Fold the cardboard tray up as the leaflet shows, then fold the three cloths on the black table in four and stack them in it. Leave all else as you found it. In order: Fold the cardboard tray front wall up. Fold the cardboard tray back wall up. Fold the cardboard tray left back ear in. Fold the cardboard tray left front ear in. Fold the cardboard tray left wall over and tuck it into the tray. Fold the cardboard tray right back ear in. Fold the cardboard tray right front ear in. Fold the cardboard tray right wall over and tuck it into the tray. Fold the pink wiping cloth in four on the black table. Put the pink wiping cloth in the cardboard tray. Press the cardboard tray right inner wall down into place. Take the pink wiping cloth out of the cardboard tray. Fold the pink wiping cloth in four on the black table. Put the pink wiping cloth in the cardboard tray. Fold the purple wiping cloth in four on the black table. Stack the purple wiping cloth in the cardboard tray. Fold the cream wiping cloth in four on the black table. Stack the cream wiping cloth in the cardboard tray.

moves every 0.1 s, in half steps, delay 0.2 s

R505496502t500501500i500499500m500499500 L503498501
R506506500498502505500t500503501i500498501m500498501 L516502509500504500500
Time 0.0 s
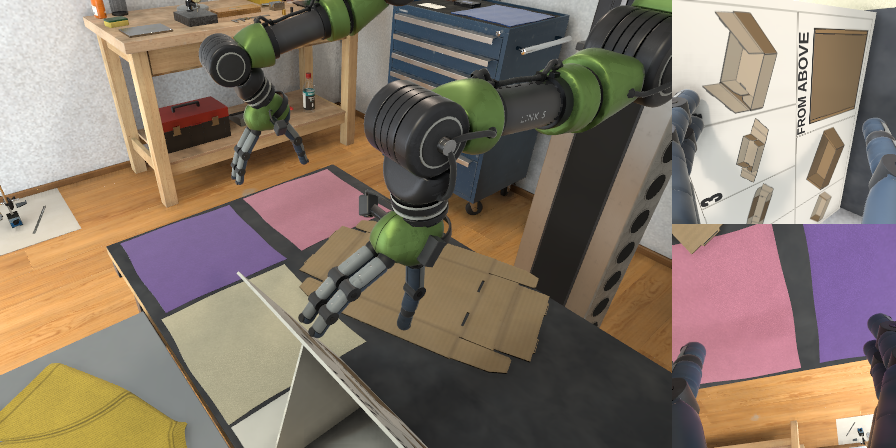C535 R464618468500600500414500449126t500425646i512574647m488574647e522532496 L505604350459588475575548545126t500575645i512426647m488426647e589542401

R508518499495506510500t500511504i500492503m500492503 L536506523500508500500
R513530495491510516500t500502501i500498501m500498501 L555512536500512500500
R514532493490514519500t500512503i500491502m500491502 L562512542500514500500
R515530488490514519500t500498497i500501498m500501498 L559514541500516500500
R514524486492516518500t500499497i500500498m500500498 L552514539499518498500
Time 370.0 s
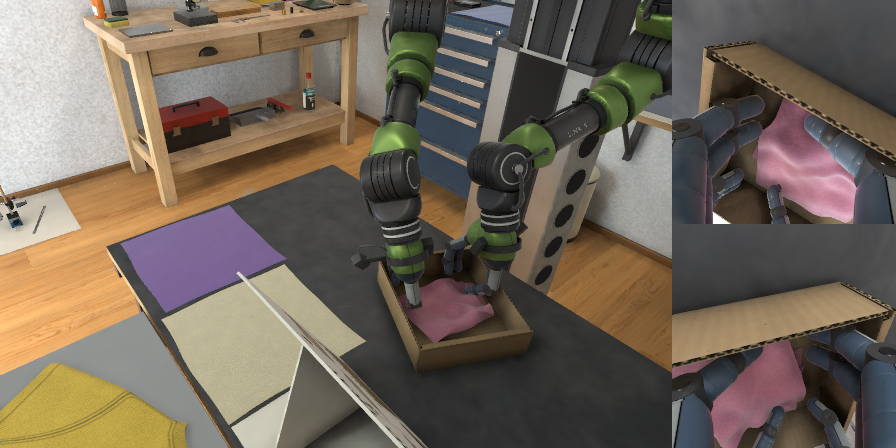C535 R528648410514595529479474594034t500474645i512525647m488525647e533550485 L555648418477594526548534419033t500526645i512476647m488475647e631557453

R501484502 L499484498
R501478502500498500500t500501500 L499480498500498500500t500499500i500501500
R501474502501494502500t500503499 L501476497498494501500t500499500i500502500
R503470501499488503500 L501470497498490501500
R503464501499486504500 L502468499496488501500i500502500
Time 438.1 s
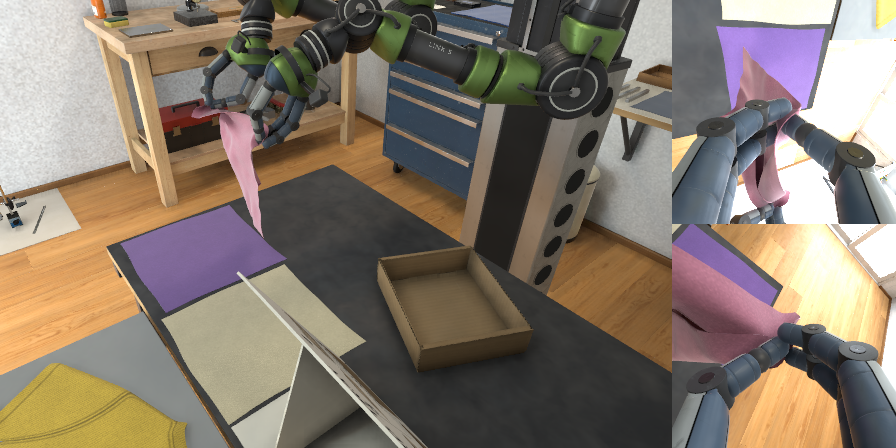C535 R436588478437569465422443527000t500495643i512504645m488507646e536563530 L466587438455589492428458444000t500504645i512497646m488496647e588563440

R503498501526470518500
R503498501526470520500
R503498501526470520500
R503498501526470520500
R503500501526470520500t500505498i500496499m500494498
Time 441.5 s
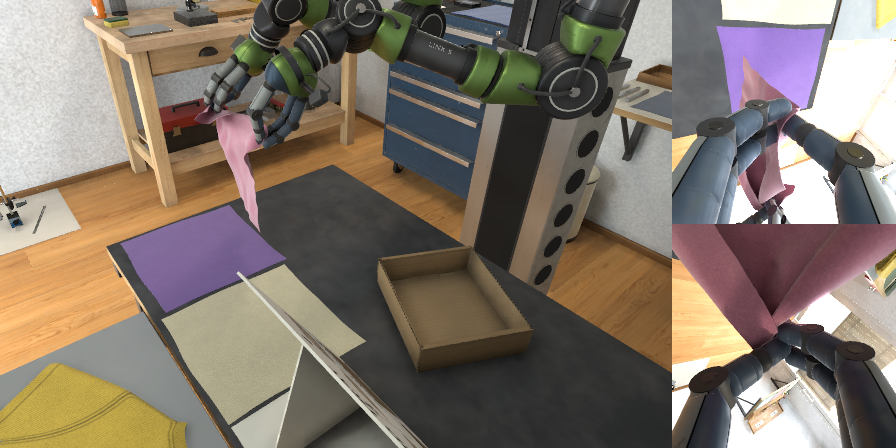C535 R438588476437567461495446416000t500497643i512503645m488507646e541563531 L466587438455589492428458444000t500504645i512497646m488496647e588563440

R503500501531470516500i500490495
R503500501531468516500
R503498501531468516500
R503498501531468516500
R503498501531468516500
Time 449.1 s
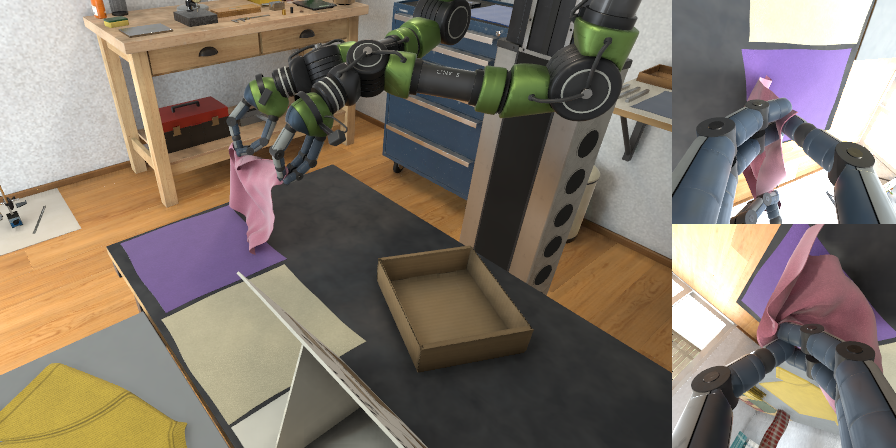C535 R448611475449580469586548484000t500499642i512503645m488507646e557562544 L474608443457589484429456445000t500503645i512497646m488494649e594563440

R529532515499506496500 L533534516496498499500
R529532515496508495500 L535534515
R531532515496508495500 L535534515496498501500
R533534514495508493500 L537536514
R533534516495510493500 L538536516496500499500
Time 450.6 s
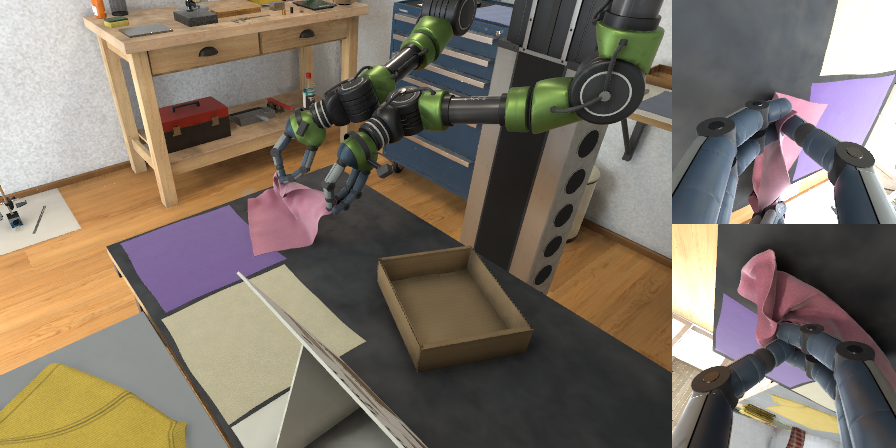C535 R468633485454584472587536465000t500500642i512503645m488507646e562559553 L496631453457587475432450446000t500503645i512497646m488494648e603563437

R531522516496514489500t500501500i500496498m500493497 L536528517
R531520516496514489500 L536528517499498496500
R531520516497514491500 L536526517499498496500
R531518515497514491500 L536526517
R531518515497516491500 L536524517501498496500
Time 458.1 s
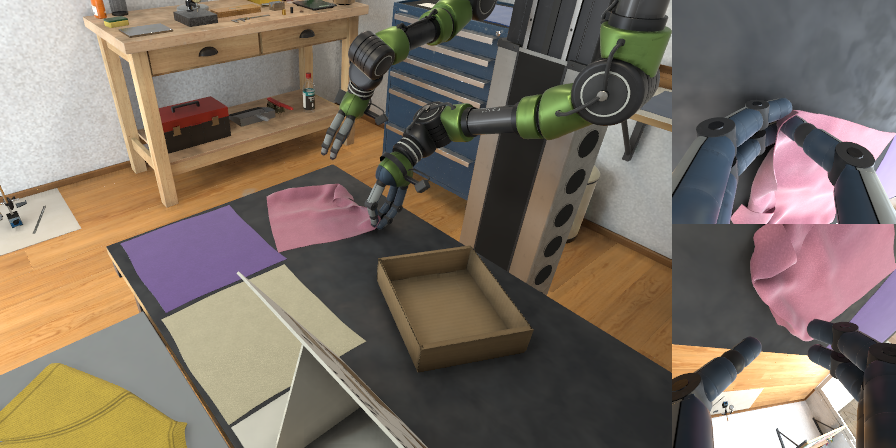C535 R495628506458587473476461411037t500473646i512527646m488527647e576553563 L519648464470593477427463443000t500503645i512497646m488495648e605563435

R521530465483530487500
R518528468483530487500
R515530471483530487500
R512528474481530488500
R509528478481530488500
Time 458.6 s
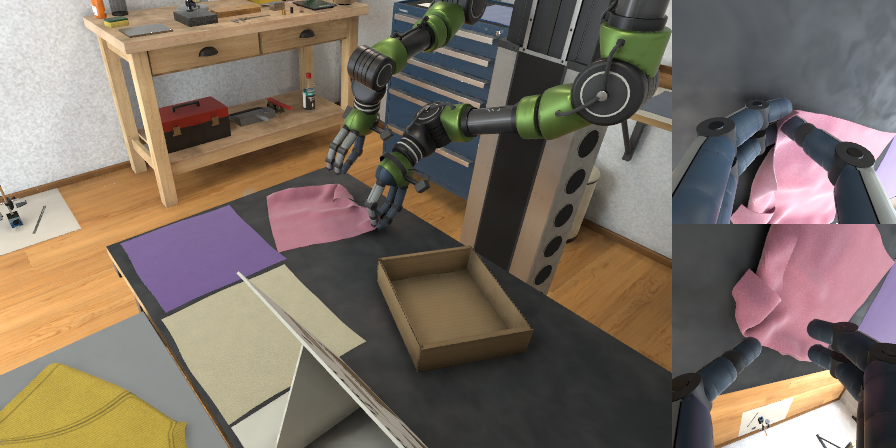C535 R500635498460587472453454424037t500473646i512527646m488527647e571555562 L519648464471593477427463443000t500503645i512497646m488495648e605563435

R507528485481530488500
R504528488483528487500
R503530490488522491500
R501528491494514496500
R500528494497510499500
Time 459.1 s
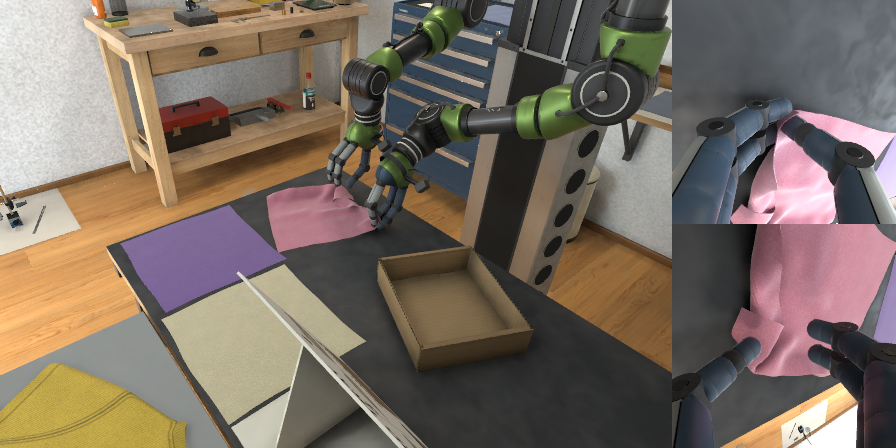C535 R501641494461587469434450443037t500473646i512527646m488527647e570556559 L519648464471593477427463443000t500503645i512497646m488495648e605563435

R496526495500508500500
R497522497500506500500
R499516498
R499510498
hold
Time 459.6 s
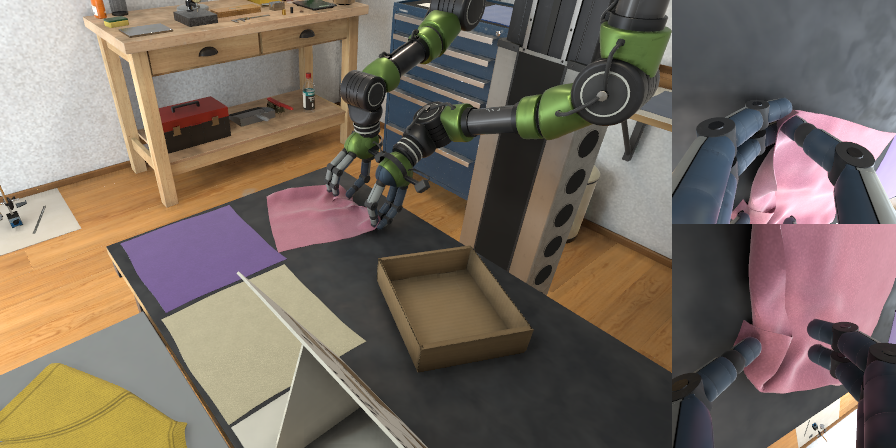C535 R501647493460587471430450449037t500473646i512527646m488527647e568557556 L519648464471593477427463443000t500503645i512497646m488495648e605563435

Rt500499500
hold
Rt500498500
hold
Rt500497500
hold
hold
Rt500497501
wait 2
R501502504501502497500t500497501
R502502506501506497500
R503502509503508497500
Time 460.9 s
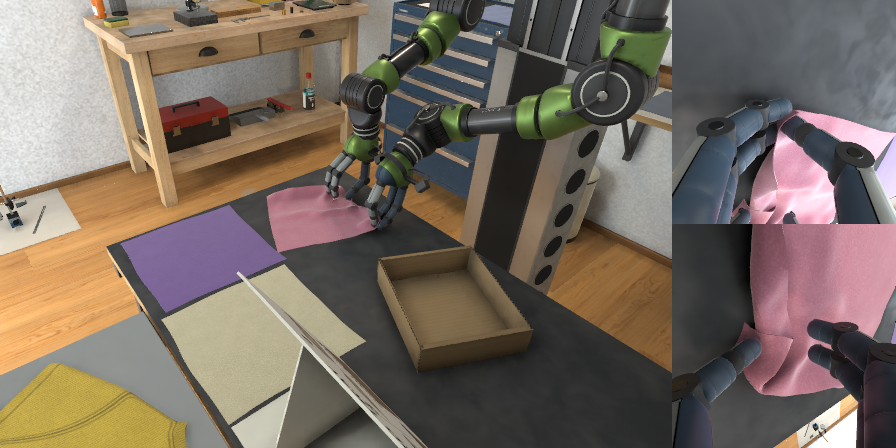C535 R500648493460587471430450449037t500473645i512527646m488527647e567558556 L519648464471593477427463443000t500503645i512497646m488495648e605563435

R503502516503508497500t500496501
R503504520503508497500
R502506525501508496500
R502506525502508495500
R501506527503508497500t500495501
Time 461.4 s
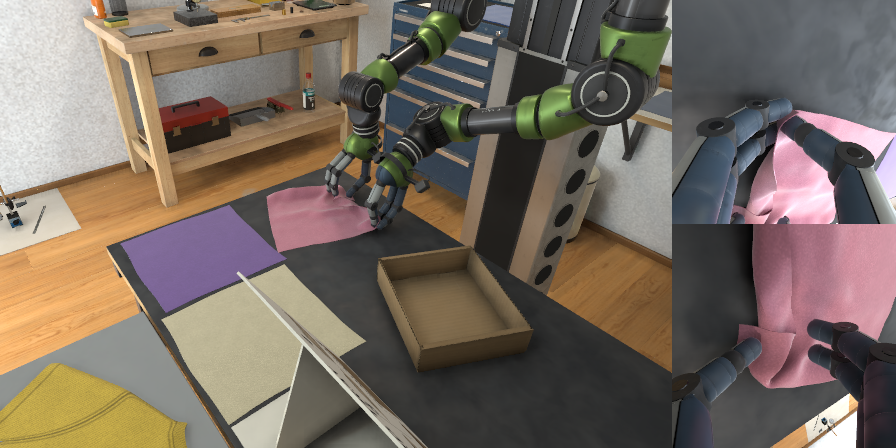C535 R501648495461588474426453452037t500473645i512527646m488527647e568558555 L519648464471593477427463443000t500503645i512497646m488495648e605563435

R501506525503508497500
R499506526503508497500t500494501
R496506525503508497500t500493502
R496506525503506497500t500492502
R495506523503506497500
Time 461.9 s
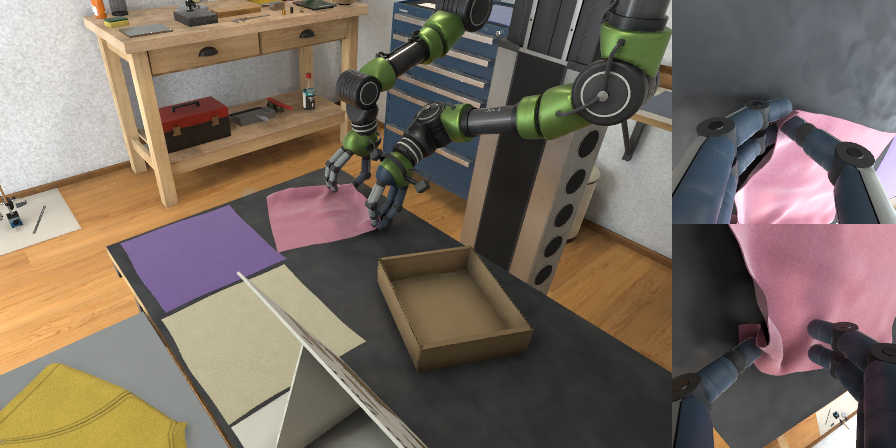C535 R501648501462590478421456456035t500474645i512527646m488527647e571557554 L519648464470593477427463443000t500503645i512497646m488495648e605563435

R495504523501506497500
R494504524501506497500t500491502
R494504524501506497500
R494506524503506497500t500491502
R494504524503506497500
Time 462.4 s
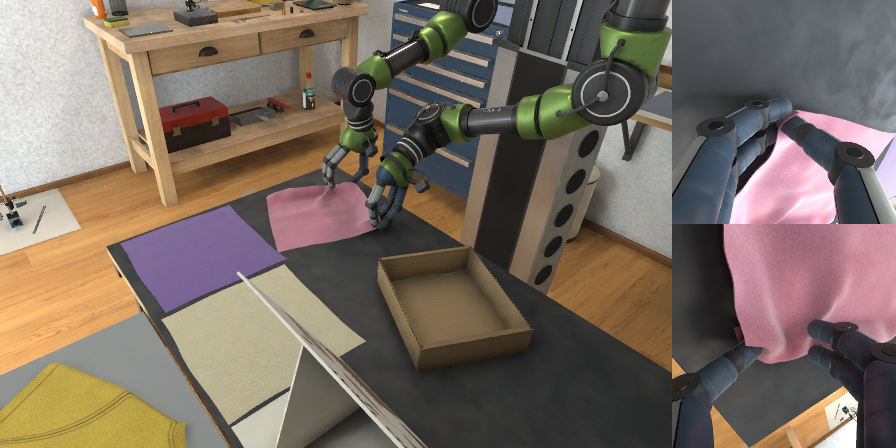C535 R499648505464591480418459459036t500473645i512527646m488527647e573557551 L519648464470593477427463443000t500503645i512497646m488495648e605563435

R492504524504506499500
R492504524504506499500t500491501
R489504523502506499500
R491504522501504497500
R493504515
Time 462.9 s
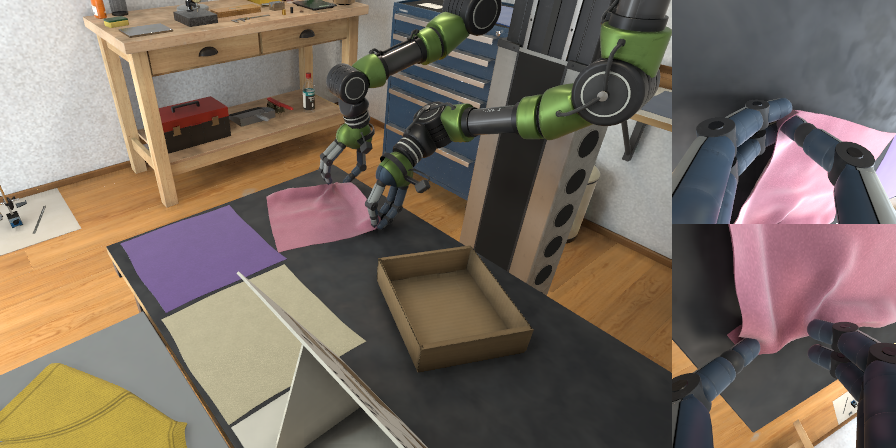C535 R498648510465592484415462463039t500471646i512527646m488527647e574558548 L519648464470593477427463443000t500503645i512497646m488495648e605563435

R495504510502502499500t500495501
hold
Rt500496501
Rt500497501
Rt500498501
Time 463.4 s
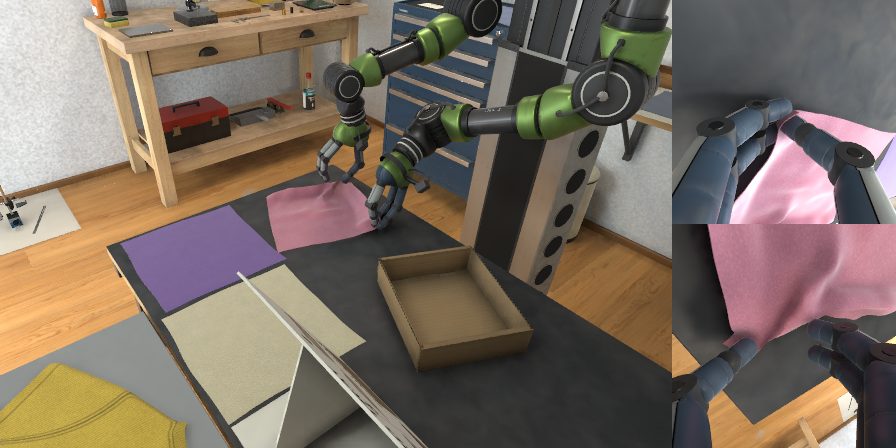C535 R497648512467593485414463464041t500469646i512527646m488527647e574558546 L519648464470593477427463443000t500503645i512497646m488495648e605563435

hold
Rt500498501
Rt500498501
Rt500499501
R500504500t500499500
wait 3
Rt500499501
R500498500
R500490500
R500482500t500499500
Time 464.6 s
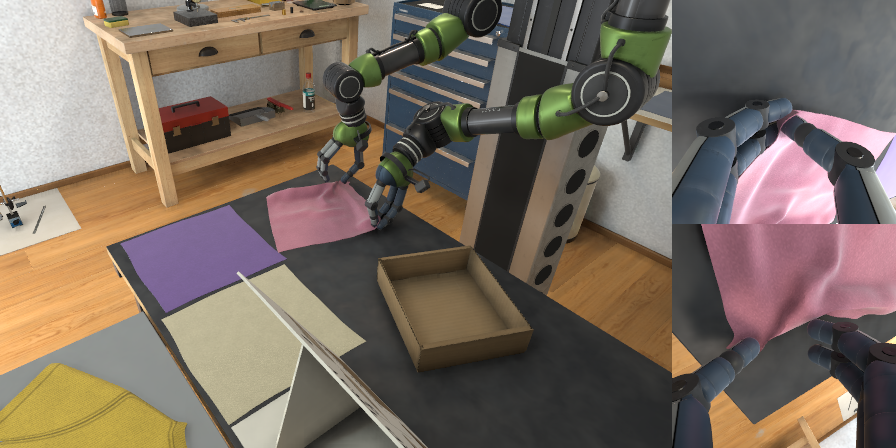C535 R497648513467593485414463464038t500471646i512527646m488527647e574558546 L519648464470593477427463443000t500503645i512497646m488495648e605563435

R502474499
R498472494499498503500t500501499
R495472487499492503500
R487474471499488503500
R479472452499486503500t500501500
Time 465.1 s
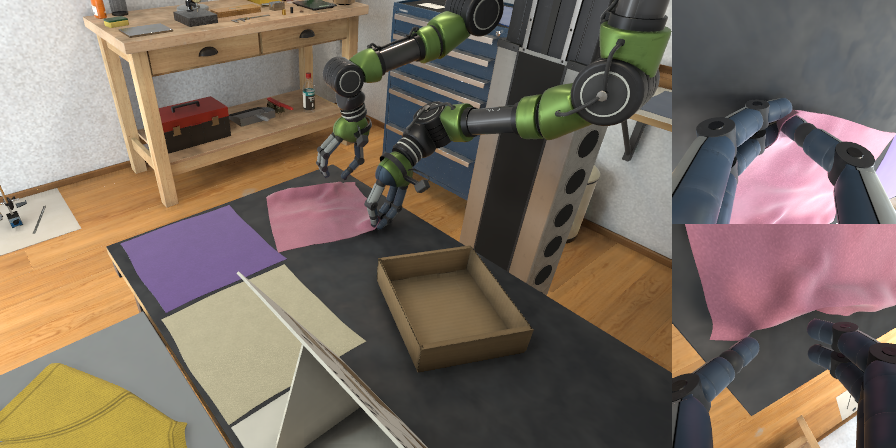C535 R496645512466593485414463464039t500471646i512527646m488527647e575557546 L519648464471593477427463443000t500503645i512497646m488495648e605563435

R468472435499486503500
R461472420499486503500
R456474412499486503500
R454476406499486503500
R455480404499486503500
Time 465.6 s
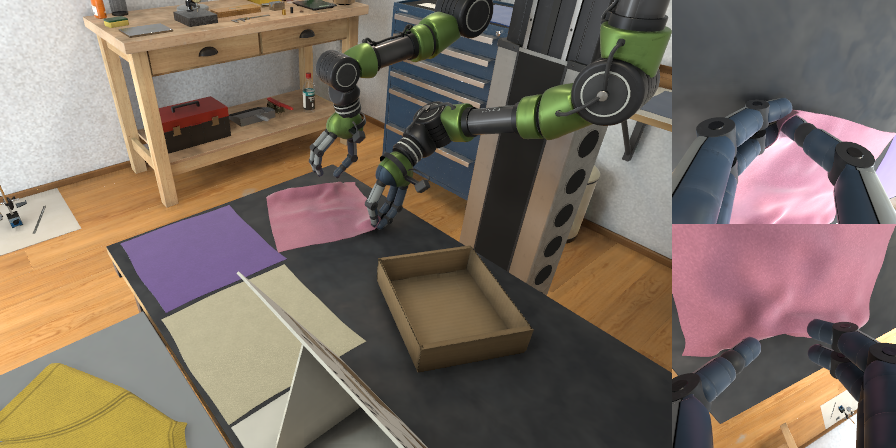C535 R491639502466592481419461456038t500472646i512527646m488527647e568559547 L519648464471593477427463443000t500503645i512497646m488495648e605563435

R458486407499486503500
R460492410499486503500
R460498412500488500500
R461504410499488498500
R460510406501488497500
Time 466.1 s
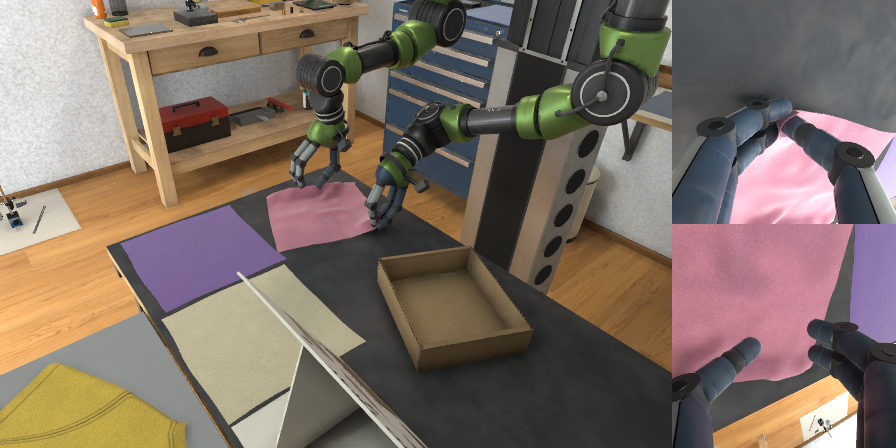C535 R482635482466591477425459448037t500472646i512527646m488527647e552563540 L519648464471593477427463443000t500503645i512497646m488495648e605563435

R459516404501488497500
R461522401502488499500
R463524407499488498500
R468526416499488498500
R473524429501488497500
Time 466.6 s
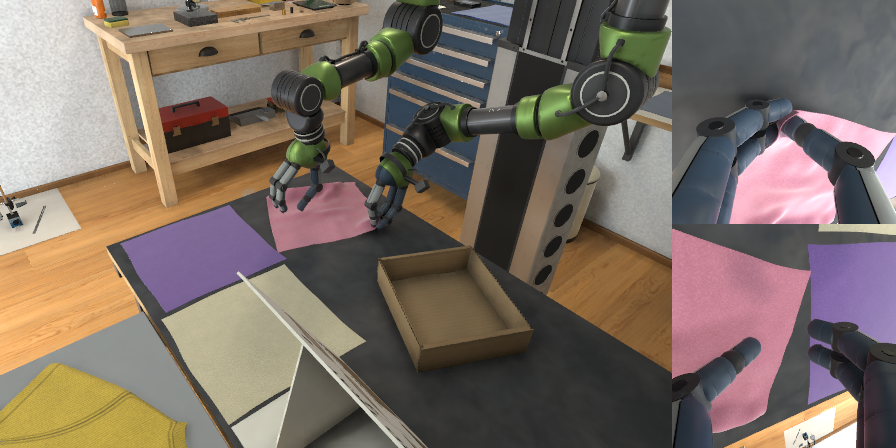C535 R473638461469592476429461441037t500472646i512527646m488527647e536563525 L519648464471593477427463443000t500503645i512497646m488495648e605563435

R479524446502488499500
R485522463502490499500
R493522479
R496522489
R498522494
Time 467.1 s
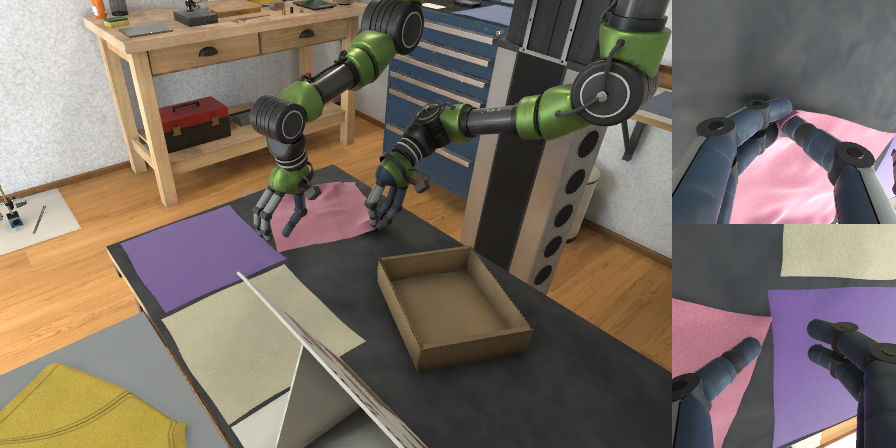C535 R467644446472593474434462435037t500472646i512527646m488527647e525559511 L519648464471593477427463443000t500503645i512497646m488495648e605563435

R499518496
hold
hold
hold
hold
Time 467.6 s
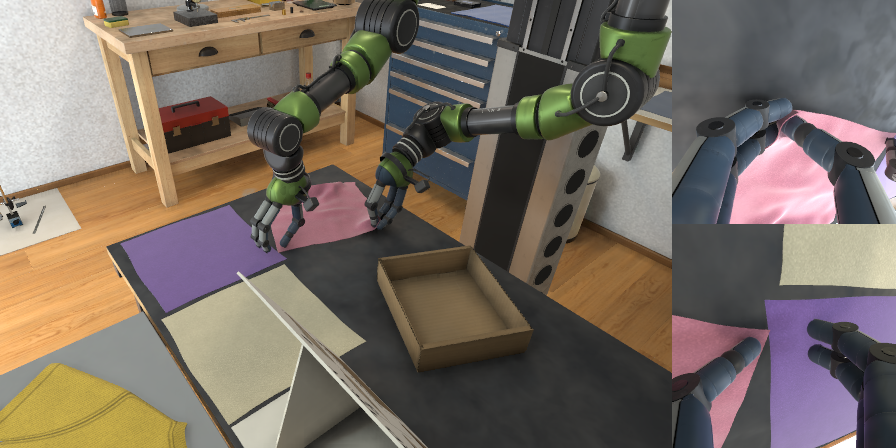C535 R466648444473593474435463434037t500472646i512527646m488527647e522557508 L519648464471593477427463443000t500503645i512497646m488495648e605563435

hold
hold
R503500501
hold
R502502499
R500500500t500499500
R500500500
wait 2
R507500495 L507500495
R513500489498498501500 L512500492500498500500
R517500483498496501500t500498500 L515500488
R519500481500496500500 L514500486502498499500
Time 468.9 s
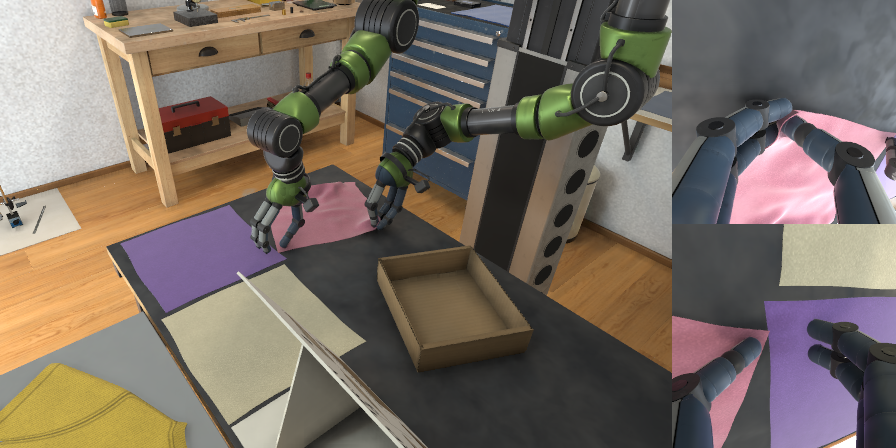C535 R466648444473593474435463434037t500473645i512527646m488527647e522557507 L519648464471593477427463443000t500503645i512497646m488495648e605563435

R519500481500496500500t500498501 L516500486501498497500
R519500481500496500500 L516500486
R519500483500496500500 L516500486500496500500
R519500483500496500500 L514500486500496500500
R519500483500496500500 L514500486
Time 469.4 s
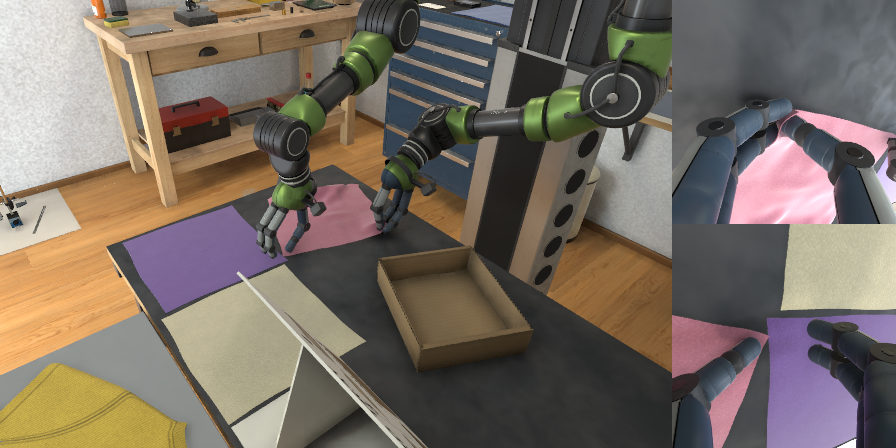C535 R470648440474593473437462432037t500473645i512527646m488527647e523557506 L522648461472593478427464441000t500503645i512497646m488495648e608563432

R519500481497496499500 L514500486
R519500481497496499500t500498500 L516500486500498500500
R519500481498496501500 L516500486502496499500
R519500483500496500500 L517500488
R517500483500496500500 L517500488501496497500
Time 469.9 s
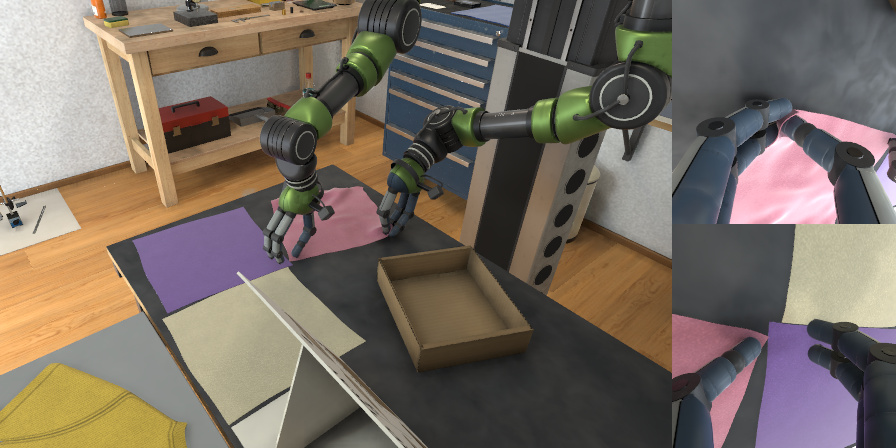C535 R473648436475593472438462431037t500472646i512527646m488527647e523556504 L525648458472593477428464440000t500503645i512497646m488495648e610563430

R517500483500496500500t500498501 L514500486
R519500481500494500500 L514500486
R519500481 L514500486500498500500
R517500483498496501500 L516500486500496500500
R517502483498496501500 L516500486
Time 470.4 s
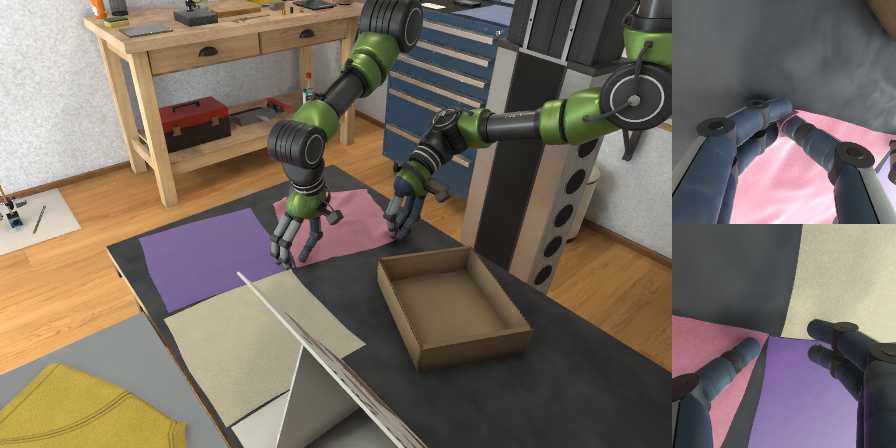C535 R477648432476593471441462429038t500472646i512527646m488527647e524556502 L528649455474594478429466438000t500503645i512497646m488495648e613562428

R519502483t500498500 L514500486
R519502481499496498500 L515500488500498500500
R517500483499496498500 L513500489
R511500488 L510500492499498498500
R507500495
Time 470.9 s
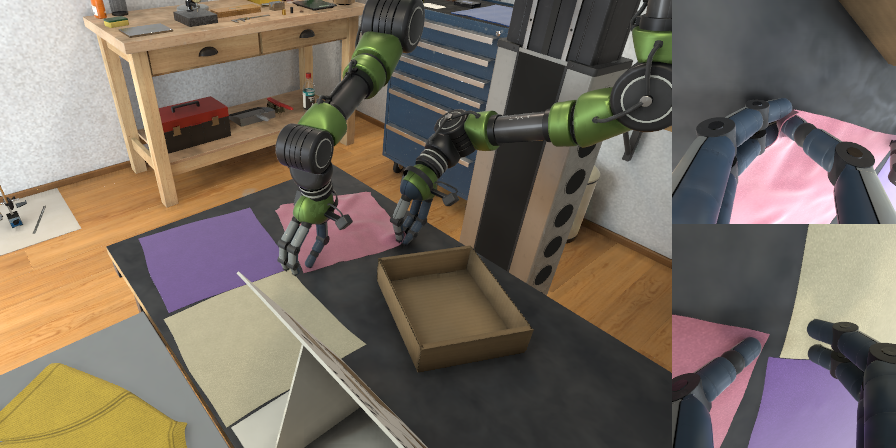C535 R481648428477593470443462427037t500472645i512527646m488527647e524555499 L531649451474594477431466437000t500503645i512497646m488495648e615562426

hold
hold
hold
hold
hold
hold
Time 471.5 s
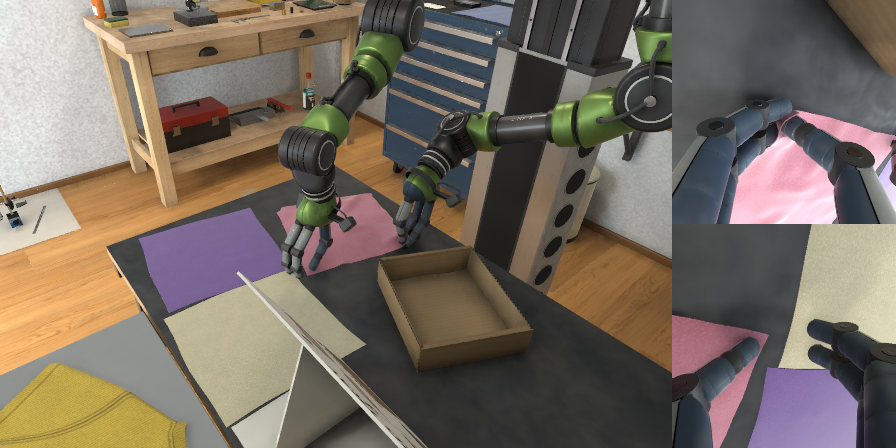C535 R482648426478593470444463426038t500472645i512527646m488527647e524554498 L532649450475594477431466436000t500503645i512497646m488495648e616561425

hold
Lt500484491i500513494m500516492
Rt500499501 Lt500494496i500505497m500507495
Lt500505500i500495500m500498498
Lt500508501i500492501m500494499
Lt500509501i500491500m500494499
Li500494500
Rt500498500 Lt500502500i500498500m500498500
hold
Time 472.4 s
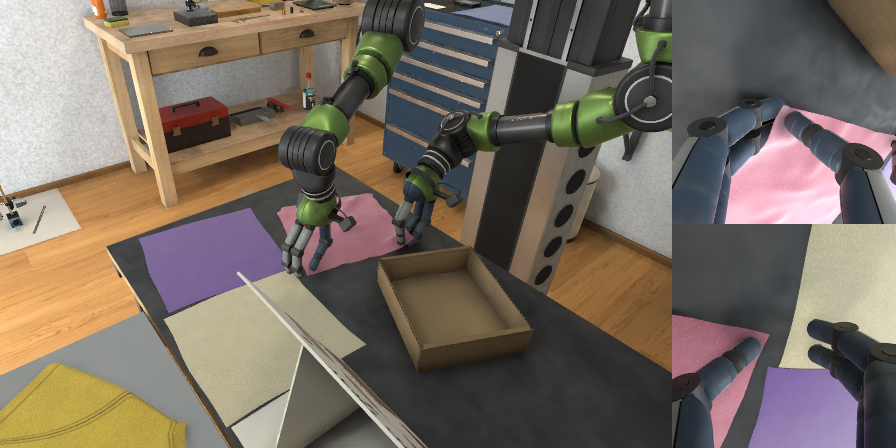C535 R482648426478593470444463426037t500472646i512527646m488527647e524554498 L533649450475594477431466436002t500510645i512491647m488491647e616561425

L501498504t500503500i500497500m500497500
Lt500503500m500497500
hold
Li500499500
L503498501t500504500i500496500m500496500
Li500497500
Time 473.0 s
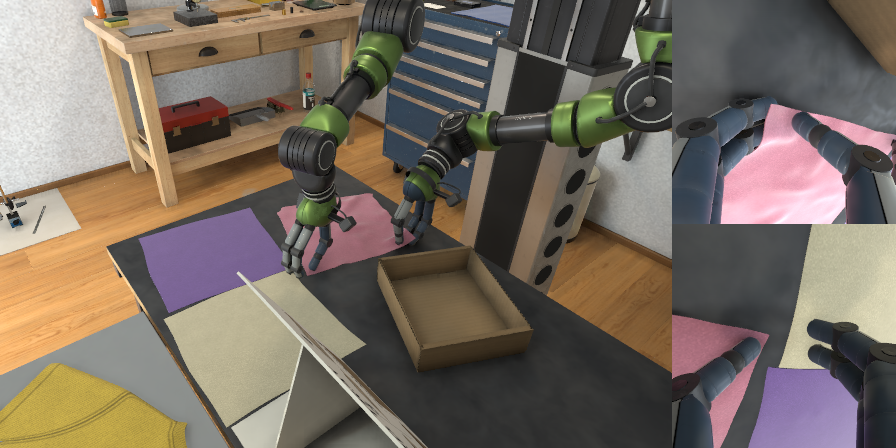C535 R482648426478593470444463426038t500472646i512527646m488527647e524554498 L533649451475594477431466436012t500515645i512486646m488486646e616561425

L503498503t500506500i500494500m500494500
L503496503
R501498502 L503490501504498499500t500505500i500495500m500495500
R501492502 L500482500508492497500t500503500
R501482502 L500472500513488495500t500503500i500496500m500496500
